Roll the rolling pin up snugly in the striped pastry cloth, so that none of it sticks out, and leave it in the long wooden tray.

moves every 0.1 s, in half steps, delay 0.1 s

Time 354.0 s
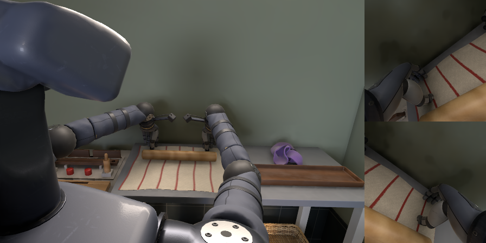C520 R529615479500600500503500600044t515518624i521576625m504576625r488576622l472579610e540586378 L471615480500600500497500400044t515483625i521423625m504424625r488424622l473420610e415571396

Rt500504500i500495500m500496500r500495500 Li500504501m500504501r500505500l500503500
Ri500495500m500496500r500495500l500496500 Lt500495500i500505500m500505500r500505500l500503500
Rt500504500i500495500m500496500r500495500l500496500 Lt500495500i500507500m500506500r500505500l500503500
Rt500504500i500495500m500496500r500494500l500496500 Lt500495500i500507500m500506500r500505500l500504500
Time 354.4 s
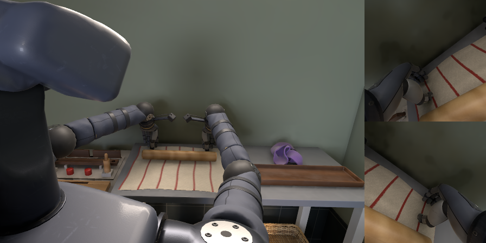C520 R529615479500600500503500600035t515521624i521571625m504572625r488570622l472574610e540586378 L471614480500600500497500400035t515478625i521427626m504428626r488429622l473424610e415571396

Rt500505500i500494500m500496500r500494500l501495500 Lt500495500i500506500m500505500r500505500
Rt500505500i500494500m500496500r500494500l501495500 Lt500495500i500507500m500506500r500505500l500504500
Rt500506500i500494500m500496501r500494500l500495500 Lt500495500i500507500m500506500r500505500l500504500
Rt500506500i500494500m500496501r500494500l500495500 Lt500495500i500507500m500506500r500505500l500505500
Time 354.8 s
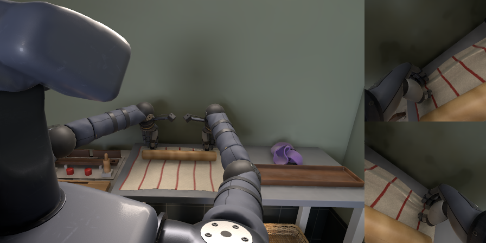C520 R529615479500600500503500600026t515524625i521564626m504566625r488563622l473568610e540586378 L471614480500600500497500400022t515472625i521435626m504436626r488436622l472428610e415571396

Rt500506500i500494500m500495500r500494500l500494500 Lt500495500i500507500m500506500r500505500l500505500
Rt500506500i500494500m500494500r500494500l500494500 Lt500495500i500507500m500506500r500505500l500506500
Rt500507500i500494500m500494500r500494500l500494500 Lt500495500i500507500m500506500r500505500l500506500
Rt500507500i500494500m500495500r500494500l500494500 Lt500494500i500508499m500506500r500505500l500506500
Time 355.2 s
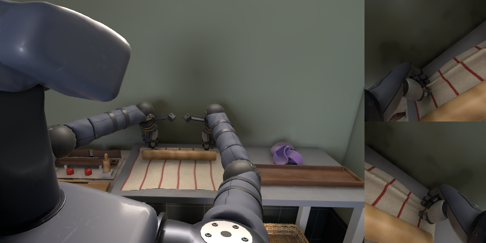C520 R529614478500600500503500600014t515530625i521557626m504560626r488555622l472561610e540586378 L471614480500600500497500400008t515466625i521443626m504443626r488442622l472434610e415571396

Rt500508499i500493499m500494499r500494499l500494500 Lt500494500i500509498m500506500r500505500l500506500
Rt500508499i500493498m500494499l500494500 Lt500493499m500507499r500506500l500506500
Rt500507499m500495500r500497500l500494499 Li499505499m500501499r500506500l500508500
Rt500504499m500496500l500495499 Lt501490497i499506498m500502499l501509500
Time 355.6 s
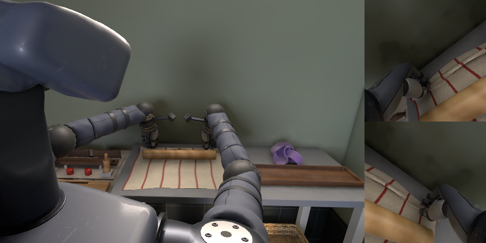C520 R528614478500600500503500600001t515536625i521551626m504554625r487549622l472555610e540586378 L471614480500600500497500400000t515463625i522449626m504450626r488448622l472441610e416571396

Rt500502499m500495500 Lt501487496i499508497m500502498
Rt500507498i499498499m500499499
Rt501511497i499496499
Rt501513496i499495498m500500498
